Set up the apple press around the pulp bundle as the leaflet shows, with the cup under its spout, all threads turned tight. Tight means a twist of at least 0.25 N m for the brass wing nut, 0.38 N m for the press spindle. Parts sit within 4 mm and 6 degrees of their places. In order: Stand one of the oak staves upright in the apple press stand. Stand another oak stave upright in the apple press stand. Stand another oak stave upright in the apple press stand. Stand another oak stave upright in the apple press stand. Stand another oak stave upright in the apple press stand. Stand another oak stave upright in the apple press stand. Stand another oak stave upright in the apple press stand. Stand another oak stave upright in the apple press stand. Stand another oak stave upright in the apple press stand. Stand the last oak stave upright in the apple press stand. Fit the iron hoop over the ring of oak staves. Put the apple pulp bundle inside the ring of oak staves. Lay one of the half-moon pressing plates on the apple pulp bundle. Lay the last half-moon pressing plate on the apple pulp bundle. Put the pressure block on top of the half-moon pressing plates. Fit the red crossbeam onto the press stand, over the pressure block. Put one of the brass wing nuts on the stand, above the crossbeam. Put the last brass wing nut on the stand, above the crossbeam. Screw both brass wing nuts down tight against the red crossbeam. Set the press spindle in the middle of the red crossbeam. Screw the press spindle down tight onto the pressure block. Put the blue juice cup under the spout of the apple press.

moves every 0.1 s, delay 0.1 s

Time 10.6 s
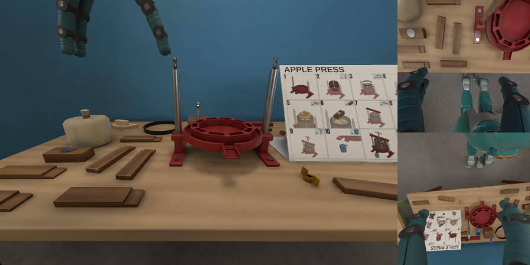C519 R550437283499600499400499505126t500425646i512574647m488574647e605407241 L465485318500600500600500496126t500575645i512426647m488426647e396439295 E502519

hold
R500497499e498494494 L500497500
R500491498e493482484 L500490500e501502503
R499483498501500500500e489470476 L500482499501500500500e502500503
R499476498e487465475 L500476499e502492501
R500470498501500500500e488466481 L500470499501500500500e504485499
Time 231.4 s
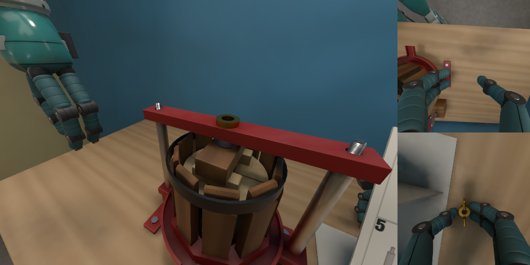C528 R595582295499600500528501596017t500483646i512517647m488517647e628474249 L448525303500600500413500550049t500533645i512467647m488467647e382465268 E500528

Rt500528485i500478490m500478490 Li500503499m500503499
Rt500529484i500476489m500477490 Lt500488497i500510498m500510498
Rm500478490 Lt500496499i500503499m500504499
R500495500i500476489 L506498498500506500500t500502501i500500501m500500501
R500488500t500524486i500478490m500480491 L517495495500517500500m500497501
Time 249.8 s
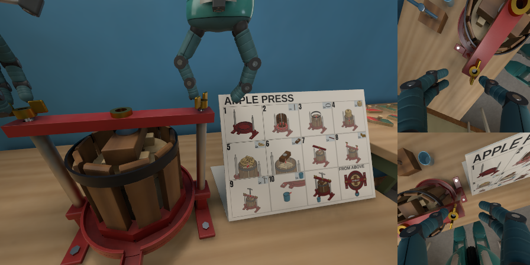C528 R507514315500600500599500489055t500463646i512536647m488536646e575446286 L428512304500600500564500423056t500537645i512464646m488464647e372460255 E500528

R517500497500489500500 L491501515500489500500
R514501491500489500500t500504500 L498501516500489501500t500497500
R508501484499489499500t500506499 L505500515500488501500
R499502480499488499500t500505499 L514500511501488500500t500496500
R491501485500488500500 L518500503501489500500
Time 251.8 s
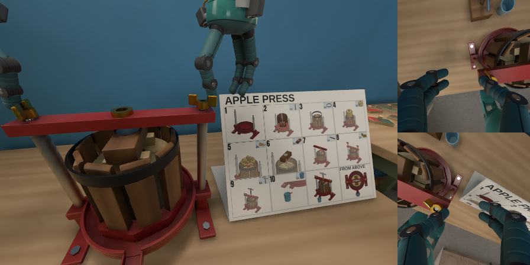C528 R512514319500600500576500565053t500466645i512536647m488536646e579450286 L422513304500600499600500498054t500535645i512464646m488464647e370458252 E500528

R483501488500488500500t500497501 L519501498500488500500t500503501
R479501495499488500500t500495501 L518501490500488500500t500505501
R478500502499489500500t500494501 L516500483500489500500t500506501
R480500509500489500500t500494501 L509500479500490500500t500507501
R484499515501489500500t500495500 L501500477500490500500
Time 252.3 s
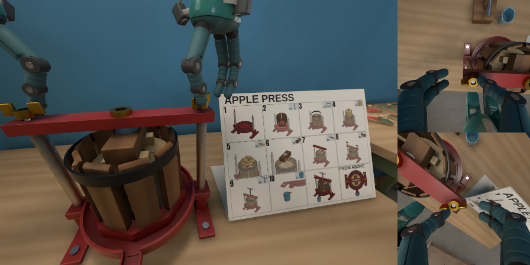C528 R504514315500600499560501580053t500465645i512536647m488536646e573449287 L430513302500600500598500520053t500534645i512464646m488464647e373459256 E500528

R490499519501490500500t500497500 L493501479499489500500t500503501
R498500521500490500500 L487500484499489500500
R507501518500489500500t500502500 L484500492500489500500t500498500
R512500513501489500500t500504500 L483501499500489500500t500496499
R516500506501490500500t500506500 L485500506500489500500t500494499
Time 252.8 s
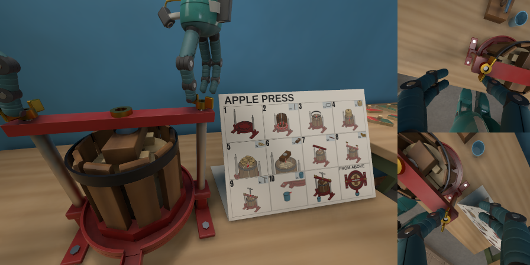C528 R500514324500600499541501591061t500457646i512536647m488536646e566452289 L427513293500600500592500540062t500543646i512464646m488464647e368456248 E500528

R519501498500489499500t500507499 L490500514500489500500t500493499
R521502490499488498500t500507499 L498500518500488500500
R511502483499488499500t500501500 L508500517500488501500t500498500
R500501481500488500500 L513500513500488501500e509502517
R491501481500488500500t500496500 L517500508500488500500t500503501
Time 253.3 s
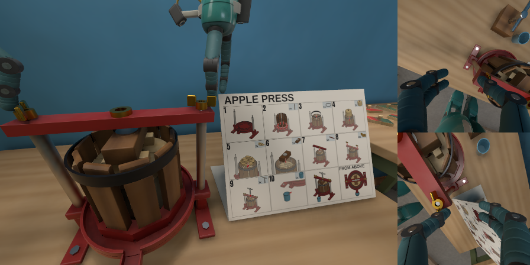C528 R507514322500600500523500597051t500467645i512536647m488536646e573452288 L423513298500600499581500558052t500533645i512464646m488464647e368457249 E500528

R484500485499489500500 L521500501501489500500t500505501
R479501491499489500500t500494501 L523501493500489500500t500506501
R478500499500489500500t500495501 L519501486500489500500t500506500
R479500506500489500500t500496501 L513500481500490500500t500505500
R482500512500489500500t500498500 L504500479500490499500
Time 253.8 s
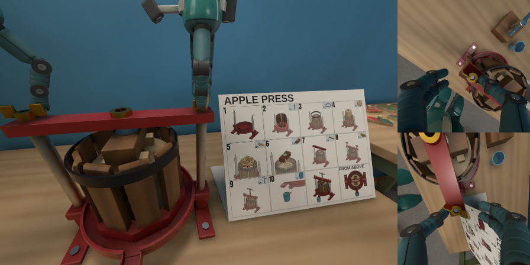C528 R499515316500600499501501600056t500463646i512536647m488536646e568452288 L433514297499600500566500575056t500537646i512464646m488464647e372458255 E500528

R489500517501490500500 L497500480500489499500
R497500518501490500500 L491500484500489500500t500498500
R504500517500489500500t500504500 L486500491499489500500t500496500
R511500513500489500500t500505500 L484501499499489500500t500494500
R518501507501490499500t500507499 L484501507500488501500t500493500
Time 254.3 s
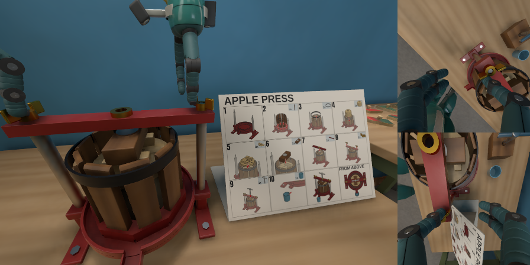C528 R494515324500600499480501598061t500457646i512536647m488536646e560454290 L431514288500600500550500587062t500543646i512464646m488464647e369455248 E500528

R523501500501489499500t500505499 L490501514500488500500
R517501491500488500500 L498500518500489500500t500498500
R510501484500488500500t500498501 L505500518500489501500
R502502479499489499500t500496501 L512500516500488501500t500503500
R494502479499489499500t500494501 L518500512500488500500t500505500
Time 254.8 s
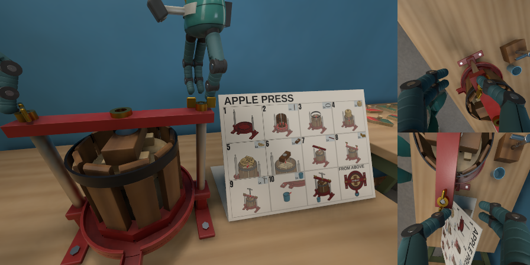C528 R501515322499600500461499592050t500468645i512536647m488536646e569454289 L428514295500600500530500595051t500532645i512464646m488464647e369456249 E500528

R487501482500489500500t500494501 L522500505500489500500t500506500
R481500488500489500500t500494501 L523500497500489500500t500506500
R478499495500489500500 L521500489501490500500e506497509
R487500497500492500500t500498500 L512501493501492499500t500502500
R506501494t500501500 L499501508
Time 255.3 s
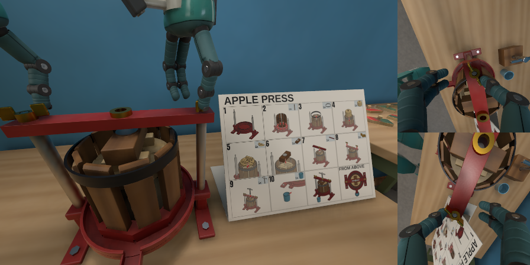C528 R494515315501600500442500581058t500460646i512536647m488536646e564454289 L438514296499600500509500600059t500540645i512464646m488464647e374457258 E500528

R518502493e520497497 L491502517t500499500
R519505494t500502500e520498497 L491505517t500498500
R513505496t500502499 L493505512t500497500
R506503498499500500500 L496503506
hold
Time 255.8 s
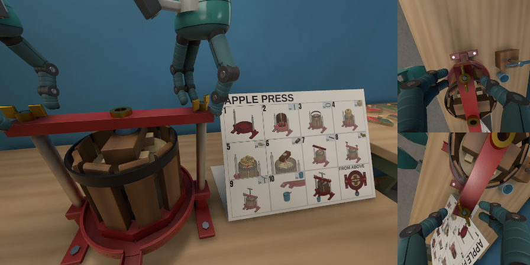C528 R500517312500600500440500580057t500462646i512536647m488536646e571454289 L435515302500600500505500600057t500538645i512464646m488464647e375458259 E500528

hold
hold
Rt500508500i500491500m500492500 Lt500492500i500508500m500509500
Rt500512500i500488500m500488500 Lt500488500i500512500m500512500
Rt500512500i500488500m500488500 Lt500488500i500512500m500512500
Rt500512500i500487500m500488500 Lt500488500i500512500m500513500
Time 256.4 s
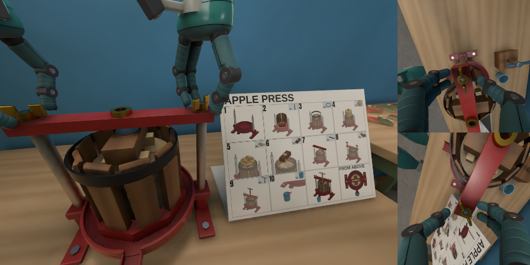C528 R500517311500600499440501580043t500469645i512529647m488530647e571454288 L435516302500600500506500600043t500531645i512470646m488471647e375458259 E500528

Rt500511500i500488500m500488500 Lt500488500i500512500m500512500
Rt500511500i500488500m500488500 Lt500488500i500512500m500512500
Rt500503499i500496499m500497499 Lt500499499i500500499m500503498
Rt500510495i500492496m500491496 Lt500500498i500498499m500502498
Rt500519490i500485492m500483492 Lt500499498i500498499m500503497
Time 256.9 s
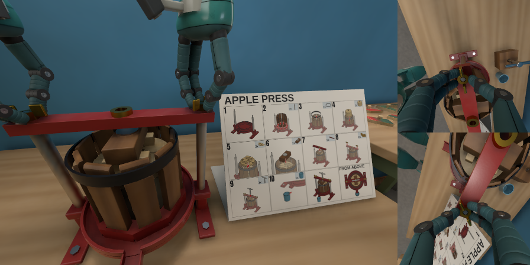C528 R500517312500600500440500580014t500484645i512514647m488517647e571454288 L435515302500600500506500600016t500517646i512485646m488482648e375458259 E500528

Rt500524486i500480490m500478490 Lt500492498i500506499m500508498
Rt500523487m500478490 Lt500492498i500507499
Rt500524486i500479490m500476489 Lt500492498i500507499m500507499
R501499500500508500500 L501500499500507501500t500492497m500507498
R500499500500521500500 L501500500500521501500t500491497i500506498m500508498
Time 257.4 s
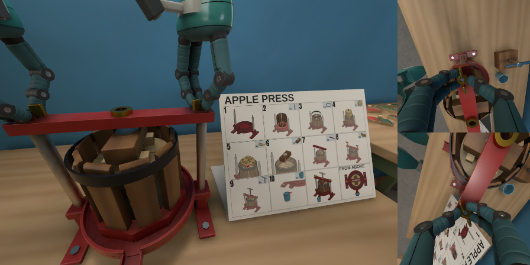C528 R500517311500600499440501580008t500488643i512512645m488515646e571454288 L435515302500600500506499600012t500515644i512486646m488487646e375458259 E500528

R500499500500534500500 L501500500499534500500t500490496
R500499500500543500500 L501500500499542500500t500489496i500508497m500508497
R500499500500547500500 L501500499500546500500
R500499500500548500500 L502500499500548499500t500488495i500509497m500510496
R500499500500549500500e498492499 L502500499500549500500t500487494i500510496
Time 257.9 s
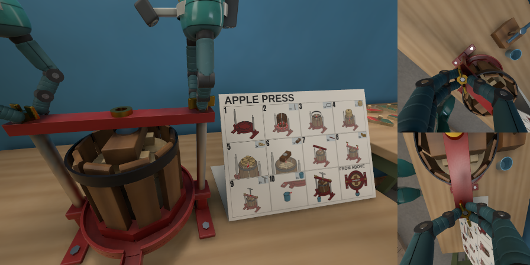C528 R500517311500600500499500600008t500488643i512511645m488515646e571453288 L435515302500600500564501577011t500514645i512486646m488487646e375460259 E500528

R500499500500549500500 L501500499500548500500e500499500
R500499500500548500500 L501500499500548500500t500485494i500512496m500512496
R501499500500549500500 L501500499500548500500
R501499500500549500500 L501500499500548499500t500484493i500513495m500513495
R501499500499549500500 L501500499500548499500t500484492i500514494m500514494
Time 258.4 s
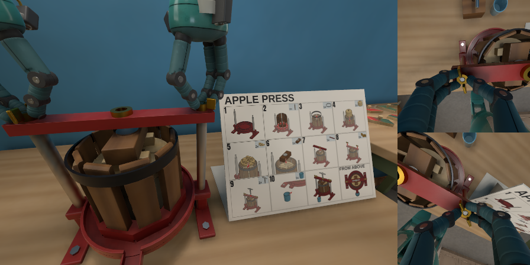C528 R499517312500600500579500561008t500488643i512511645m488515646e570450288 L436516302499600499600501496010t500513645i512485646m488487646e376460260 E500528

R501499500499548500500 L501500498500548500500t500483492i500515494
R501499500500548500500e499491498 L501500499500549500500t500482491i500516493m500514493
R501499499500546500500i500482492m500475488 L502500499500545499500i500519493m500514494
R501500498500541500500i500484493m500472487 L502500500501540499500t500481490i500522491e500499500
R500501496499529500500t500522488i500492496m500469484 L502500500500529500500
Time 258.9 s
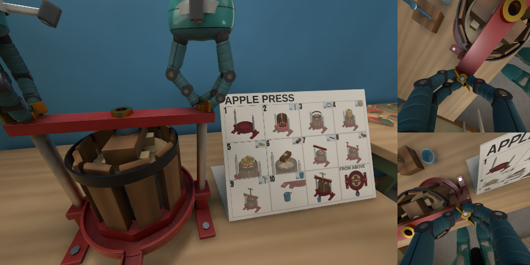C528 R500517314500600500597500477003t500489642i512500641m488519647e569446287 L435516301499600499560500420011t500513645i512482647m488490645e375462259 E500528

R500501496499514501500m500470486 L505500500500514499500t500479489i500525489m500507496
R499501496499505501500 L505501500500505499500t500478489i500524491m500504499
hold
Lt500477488i500525490m500505498
Rt500512494i500497498m500484494 Lt500488495i500514496m500503499
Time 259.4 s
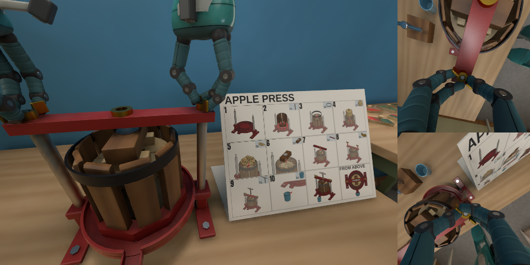C528 R500516314500600500590500456004t500489642i512500641m488520647e569446287 L434515301499600499540500408009t500513644i512480647m488495644e375461259 E500528

Rt500501500i500499500m500499500 Lt500501500i500501500m500500499
Rt500499500i500501500m500501500 Lt500502500i500499500m500499500
Rt500498500i500503500m500502500 Lt500503500i500498500m500497500
R500502497t500497500i500505501m500502500 Lt500503500i500497500m500496500
Rt500491501i500517503m500506499 L505500500t500508500i500494499m500486501
Rt500479502i500528506m500514499 Lt500519500i500485499m500473503
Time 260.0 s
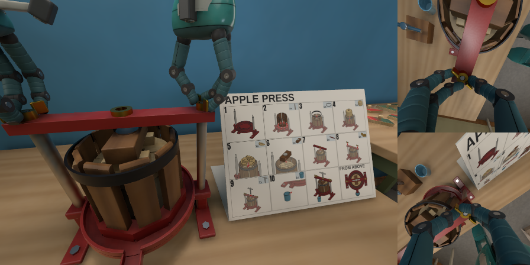C528 R500516313500600500589500454010t500485643i512500640m488524648e569446287 L435516301499600499539500408015t500517645i512476647m488494643e375461259 E500528

Rt500479501i500536506m500515498 Lt500516501i500485499m500468503
Rt500489501i500541505m500507499 Lt500509500i500487499m500476501
Rt500498501i500518502m500499500 Li500499499m500494500
R499496500i500501501 L499496500i500506500m500503500
R500489500i500492500m500497500 L500490500
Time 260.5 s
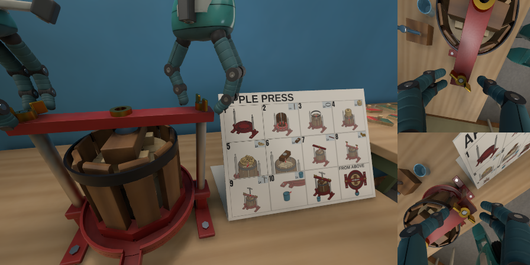C528 R500517313500600499588500453057t500465645i512541646m488536646e569446287 L436515301499600499538500407056t500534645i512459646m488461646e375461260 E500528

R503484500i500493500m500498500 L500483501500499500500
R507483499 L500478503500498500500i500502500
R515486504 L504482516500490500500
R525491514 L511494537500478500500
R531503516 L516509553500470501500
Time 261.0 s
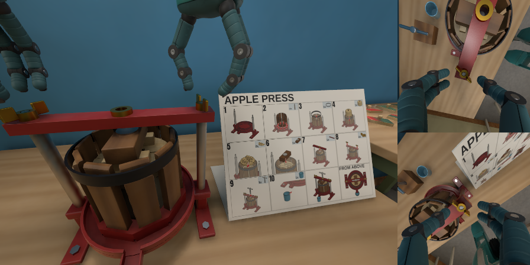C528 R503509313500600500588500453050t500466646i512533647m488533647e572442286 L436507304500600500544500410050t500534645i512466646m488466646e377459262 E500528

R531517510 L517519559500467501500
R532527503 L513527557501467500500
R536533499e529512493 L506534553501467500500
R534532499 L501537549501466501500
R526525499 L499537543502466501500
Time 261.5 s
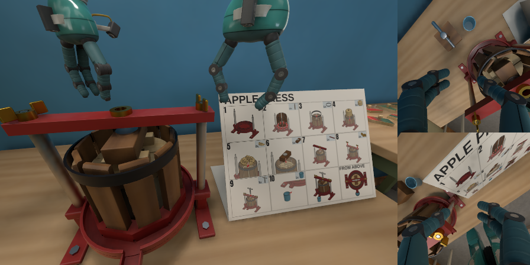C528 R521519317500600499588500453050t500466646i512533647m488533647e586447283 L443517333500600498587499451050t500534645i512466646m488466646e395466278 E500528

R515515499 L496537539502467500500
R506506500 L493539538502467500500
L493536534502471501500
L495527525501479501500
L497516515501488500500
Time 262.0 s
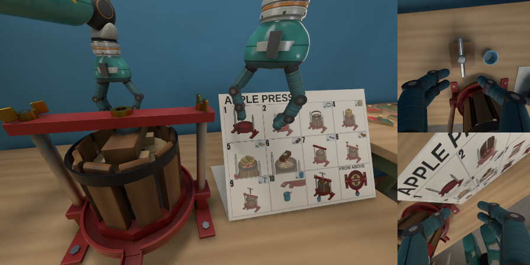C528 R529526317500600499588500453050t500466646i512533647m488533647e592450281 L441537355500600499600500510050t500534645i512466646m488466646e413476287 E500528

L498507506
hold
hold
hold
hold
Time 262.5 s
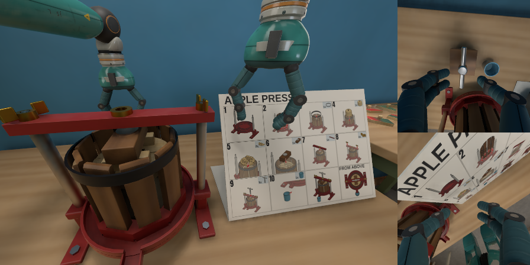C528 R529526317500600499588500453050t500466646i512533647m488533647e592450281 L440542358500600500598500520050t500534645i512466646m488466646e418477288 E500528

L500510500500499500500t500497500i500504500m500504500
L500520500i500505500
L500525500i500502500m500502500
L500522500t500488498i500509499m500509499
L500517500t500497500i500502500m500502500
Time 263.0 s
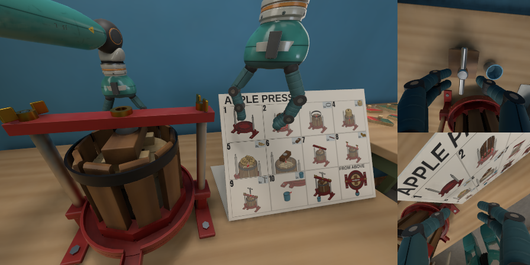C528 R529526317500600499588500453050t500466646i512533647m488533647e592450281 L440549358500600500598500521045t500531645i512470646m488469646e419481288 E500528

L500511500t500490498i500508499m500508499
L500506500t500505502i500497501m500498501
Lt500505501
hold
Lt500503500
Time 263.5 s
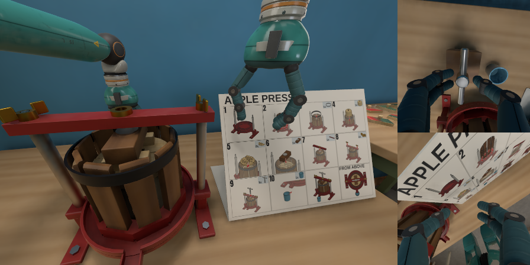C528 R529526317500600499588500453050t500466646i512533647m488533647e592450281 L440554358500600500598500521037t500527645i512473647m488473647e421484288 E500528

Lt500496500i500505500m500505500
Lt500488500i500513500m500512500
Lt500488500m500513500
Lt500488500i500513500m500513500
Lt500496499i500504499m500504499
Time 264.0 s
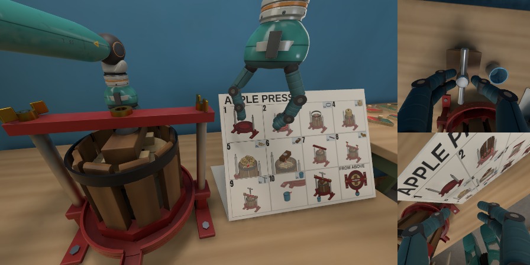C528 R529526317500600499588500453050t500466646i512533647m488533647e592450281 L440554358500600500598500521022t500520645i512481647m488481647e421484288 E500528

Lt500487494i500511495m500510495
Lt500476487i500519491m500518491
Lt500471483i500524488m500522489
L500498500
L500491500t500472484i500524488m500522489
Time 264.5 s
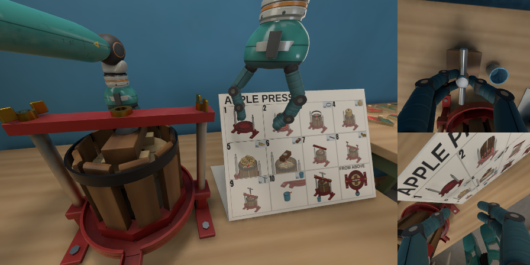C528 R529526317500600499588500453050t500466646i512533647m488533647e592450281 L440554358500600500598500521013t500515644i512485646m488486646e421484288 E500528

L501483500
L501475500
L500470499
L500467499
L500466496500499500500
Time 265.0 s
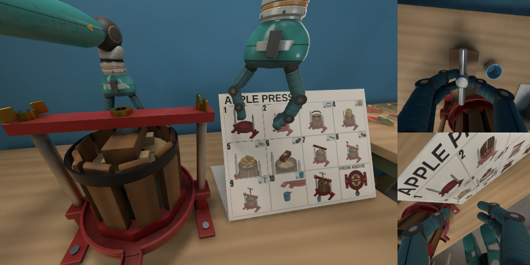C528 R529526317500600499588500453050t500466646i512533647m488533647e592450281 L440544358500600500598500521012t500515644i512485646m488486646e418479288 E500528

L499458487500498500500
L498451475499496500500
R500500499 L504446468499495500500
L512446466499495500500
L518451468500495500500
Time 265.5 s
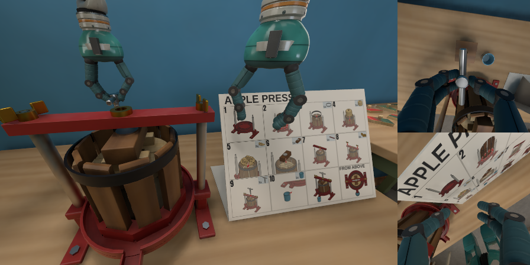C528 R529526317500600499588500453050t500466646i512533647m488533647e592450281 L440521349499600500597501526012t500515644i512485646m488486646e405467284 E500528

L521458470499495500500
L524460470499495499500
L527460469499495499500e501474497
L526464468499495500500e502470496
L526469466499495500500e503470495
